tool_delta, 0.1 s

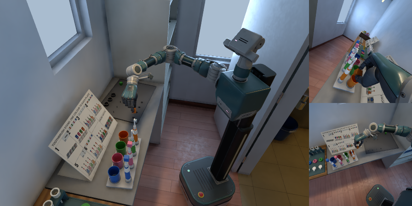R -100 772 808, 6 94 -33, -22 -31 -92, 6, tips 16 31 124, 16 59 126, 6 45 63, -10 43 56, -22 42 51. Base. Camera 1002, 2 66 75, 100 -2 0

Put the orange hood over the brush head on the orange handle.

R514536491497503496494t502519493i503480492m500500501r500500500l501499500 B500500500
